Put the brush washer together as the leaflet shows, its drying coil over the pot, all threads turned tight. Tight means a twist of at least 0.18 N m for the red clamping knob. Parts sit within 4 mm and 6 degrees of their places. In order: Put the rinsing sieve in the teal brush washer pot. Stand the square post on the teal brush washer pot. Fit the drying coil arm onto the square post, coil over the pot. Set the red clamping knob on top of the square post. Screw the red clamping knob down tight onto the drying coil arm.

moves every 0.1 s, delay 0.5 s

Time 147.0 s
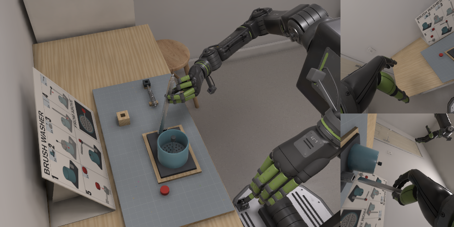C548 R500702454408514463530465411010t516536623i523561625m506561625r490543556l478542551e592695545 L553650346500600501593500537096t515512623i521394624m504394625r487393622l472396602e624631302

hold
hold
Rt499509497
hold
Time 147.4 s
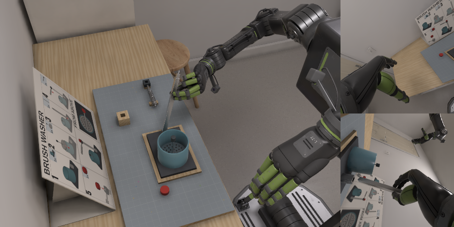C548 R502703456408512463530463412010t516536623i523561625m506561625r490543556l478542551e595696545 L553650346500600501593500537096t515512623i521394624m504394625r487393622l472396602e624631302

Re503506497
Re506511494
Re507512492
Re508512491
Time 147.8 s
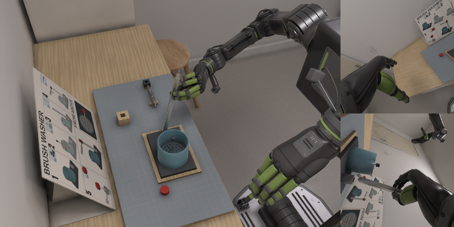C548 R502703456408512463530462412010t516536623i523561625m506561625r490543556l478542551e595696544 L553650346500600500593500537096t515512623i521394624m504394625r487393622l472396602e624631302

Re508513490
Re508514490
Re508515488
Re508516486
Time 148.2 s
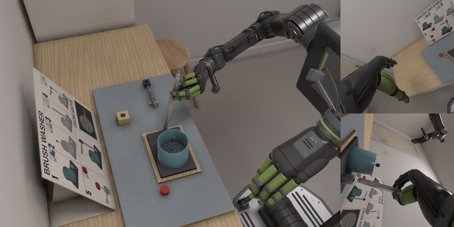C548 R502703456408512463530462412010t515536623i523561625m506561625r490543556l478542551e597699542 L553650346500600501593500537096t515512623i521394624m504394625r487393622l472396602e624631302

Re509518484
Re509519481
Re509520478
R501499500
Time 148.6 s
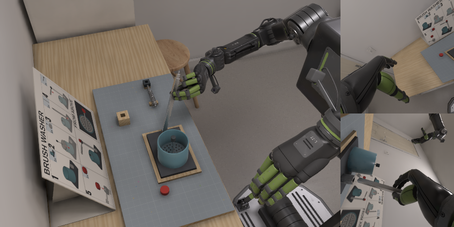C548 R502703456408512463530462412010t515536623i523561625m506561625r490543556l478542551e601705537 L553650346500600501593500537096t515512623i521394624m504394625r487393622l472396602e624631302

R501500501500499501500e503507492
R501501502500498502500e502505493
R501503503500497502500e501505493
R502503504500496503500
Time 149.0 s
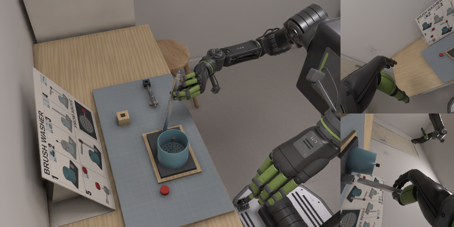C548 R502702456408512463530462412010t515536623i523561625m506561625r490543556l478542551e604714529 L553650346500600501593500537096t515512623i521394624m504394625r487393622l472396602e624631302

R502503505500495503500
R501503503500496502500
R501503502500498501500
R501502501
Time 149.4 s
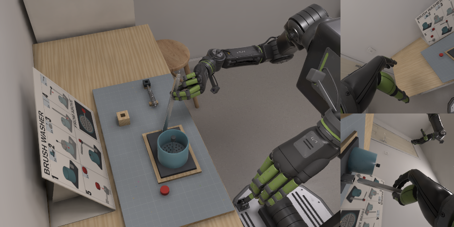C548 R502703456408511461533463413010t515536623i523561625m506561625r490543556l478542551e605716526 L553650345500600501593500537096t515512623i521394624m504394625r487393622l472396602e624631302

R501501501
R502501502
R503501504
R503500504
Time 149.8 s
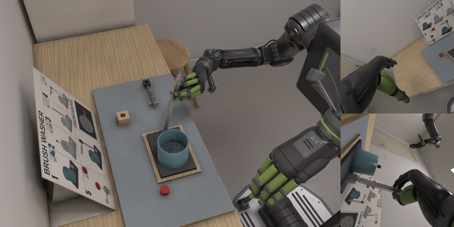C548 R503705458411508456539464415010t515536623i523561625m506561625r490543556l478542551e605718524 L553650346500600501593500537096t515512623i521394624m504394625r487393622l472396602e624631302

R503499503501500500500
R501496500504500498500
R498494495507500496500
R495493490511500494500
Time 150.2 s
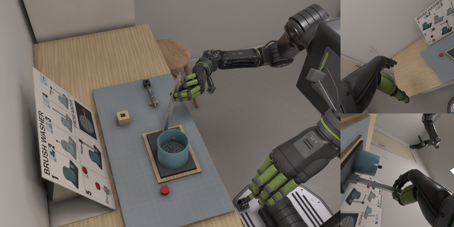C548 R503706458411508455539464415010t515536623i523561625m506561625r490543556l478542551e606718524 L553650345500600501593500537096t515512623i521394624m504394625r487393622l472396602e624631302

R493492486514500493500
R492492482515500492500e452447539
R492493481515500492500e445438532
R492494481515500493500e443435521
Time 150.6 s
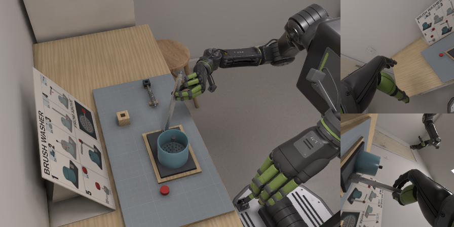C548 R503706459411511456538467414010t515536623i523561625m506561624r490543556l478542551e604714529 L553650345500600501593500537096t515512623i521394624m504394625r487393622l472396602e624631302

R492496482514500493500e451451506
R493497486510500495500e468480495
R495498490507501496500e483504490
R499499494
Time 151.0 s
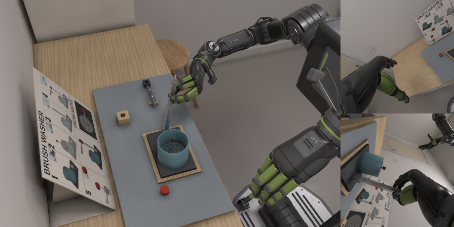C548 R500704452413530460535481408010t515536623i523561625m506561624r490543556l478542551e584692545 L553650346500600500593500537096t515512623i521394624m504394625r487393622l472396602e624631302

R500498498502500500500
hold
R501498500500500500500
hold
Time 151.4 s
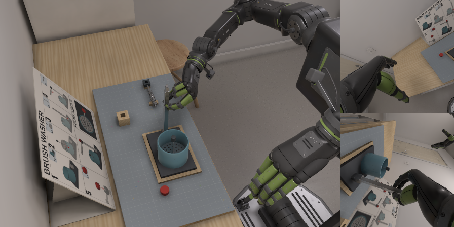C548 R496703446417544467534495406010t515536623i523561625m506561625r490543556l478542551e569681544 L553651345500600500593500537096t515512623i521394624m504394625r487393622l472396602e624631302

hold
R501503500
R502508500
R502509500
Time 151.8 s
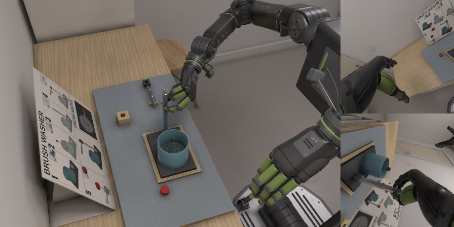C548 R495703445417546469534497406010t515536623i523561625m506561625r490543556l478542551e568682544 L553650346500600500593500537096t515512623i521394624m504394625r487393622l472396602e624631302

R501507500t500508497
R501505500t500503499i500498499m500498499
R501504500t500499500i500501500m500501500
Rt500498500i500503500m500503500
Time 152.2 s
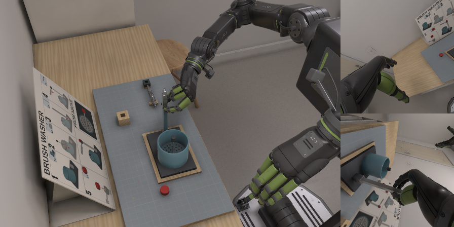C548 R495705445417546469534497406010t515536623i523561625m506561625r490543556l478542551e569683543 L553650346500600501593500537096t515512623i521394624m504394625r487393622l472396602e624631302

Rt500498500
hold
Rt500497500i500501500r500499502l500499502
R502499500t500494500i500504500m500503500r500499504l500499503
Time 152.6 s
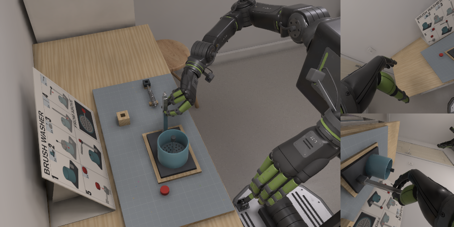C548 R495708445417546469534497406012t516535623i523561625m506562625r490543556l478542551e569684543 L553650346500600501593500537096t515512623i521394624m504394625r487393622l472396602e624631302

R509497503t500487501i500511500m500511501r501497505l501498506
R518495508t500488501i501510500r500499506l501498506
R523493511
R524492513r500501503
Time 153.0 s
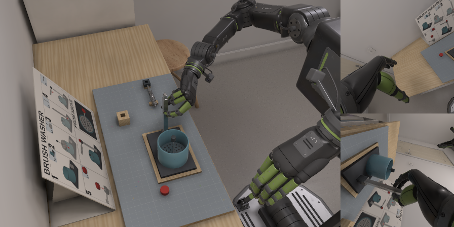C548 R495709445417546469534497406016t515533623i523564625m506564625r490542556l478542551e569685543 L553650346500600501593500537096t515512623i521394624m504394625r487393622l472396602e624631302

R516493517r500500502l500500501e514472514
R504494521r500500502e515482510
R496494524e520499507
R490492533l501500501e529521502
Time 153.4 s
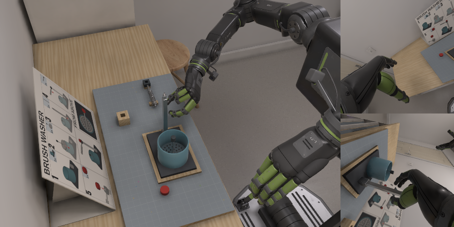C548 R502707448417546469534497406039t515520624i524574625m506574626r490540563l478539558e573678547 L553650346500600501593500537096t515512623i521394624m504394625r487393622l472396602e624631302

R487491541
R489491538
R492494527
R495496514500500500500
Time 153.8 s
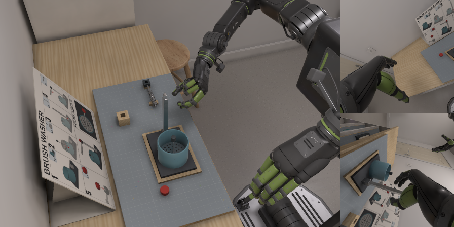C548 R505704456417546468534497406041t515519624i524575625m506575626r490540566l478539559e581671552 L553650345500600501593500537096t515512623i521394624m504394625r487393622l472396602e624631302

R498498504
hold
hold
hold
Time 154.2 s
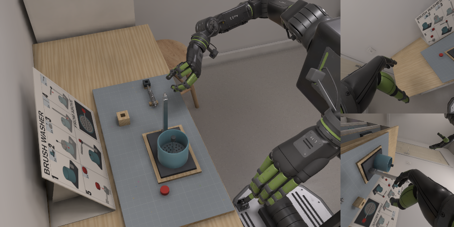C548 R500701472417546468534496406041t515519624i524575625m506575626r490541566l479539560e591682551 L553650346500600500593500537096t515512623i521394624m504394625r487393622l472396602e624631302

R501498500
R499496499498501501500
R496492498495502501500e498500500
R493487497492503501500e497499500
R490483498489504502500e497501499
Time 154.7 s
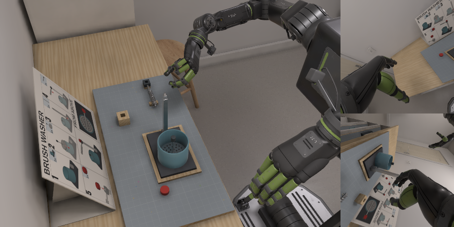C548 R499701473417546468534496406041t515519624i524575625m506575626r490541566l479539560e591682551 L553650346500600500593500537096t515512623i521394624m504394625r487393622l472396602e624631302

R486479499487506502500e495502498
R482477501485508502500e495503498
R479474504483510502500e494503498
R476474509482512501500e494503498
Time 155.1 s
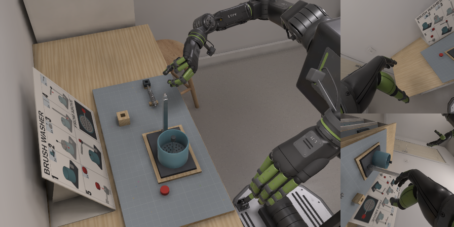C548 R497698472416543468531490406041t515519624i524575625m506575626r490541566l479539560e591682551 L553650346500600500593500537096t515512623i521394624m504394625r487393622l472396602e624631302

R473475515481514500500e493503497
R471477520480517499500e493503497
R469482526481519496500e493504497
R468488531482521494500e492504496
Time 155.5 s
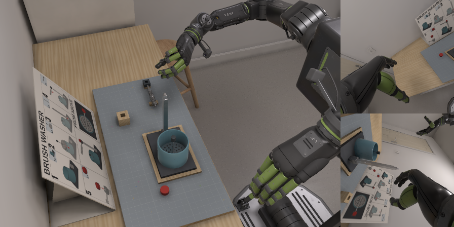C548 R489688473411533469521470407041t515519624i524575625m506575626r490541566l479539560e588683550 L553650346500600500593500537096t515512623i521394624m504394625r487393622l472396602e624631302

R470496534482522491500e492503496
R472506536484522487500e491502496
R476514535486521484500e491502497
R481522533487520482500e491502497
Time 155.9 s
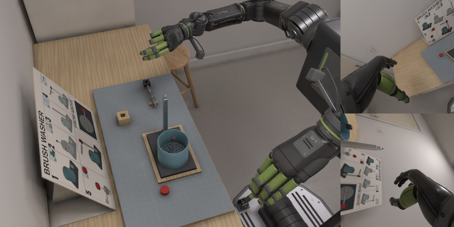C548 R475679483406529483498443418041t515519624i524575625m506575626r490541566l479539560e585684549 L553650346500600500593500537096t515512623i521394624m504394625r487393622l472396602e624632302

R487529530489518479500e491502496
R494533524490515477500e491501496
R501535517491512475500e492500497
R506536512492510474500e491499497
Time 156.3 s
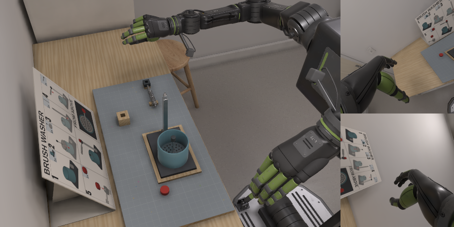C548 R462681499411545504462429440041t515519624i524575625m506575626r490541566l479539560e581684548 L553650346500600500593500537096t515512623i521394624m504394625r487393622l472396602e624631302

R510532507494507475500e491498497
R513528505495504476500e491497498
R515523502495501477500e492497498
R517519499495500479500e493497498
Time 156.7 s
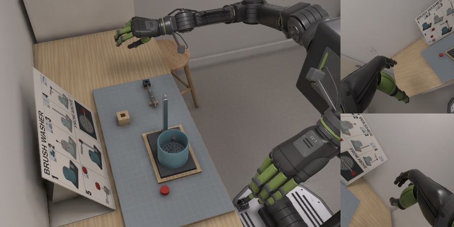C548 R460698511434574513427441464041t515519624i524575625m506575626r490541566l479539560e577685546 L553650346500600500593500537096t515512623i521394624m504394625r487393622l472396602e624631302

R517514496495498482500e494496499
R516510495496497485500e494497499
R515507495496497487500e495498499
R513504495497497490500e496498499
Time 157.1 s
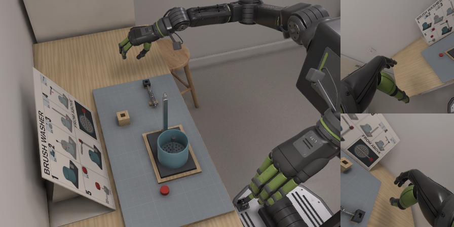C548 R466712513466594509408469474041t515519624i524575625m506575626r490541566l479539560e574684545 L553650346500600500593500537096t515512623i521394624m504394625r487393622l472396602e624631302

R510502496498498493500
R506500498498499496500
R503499499499499498500
R502499499
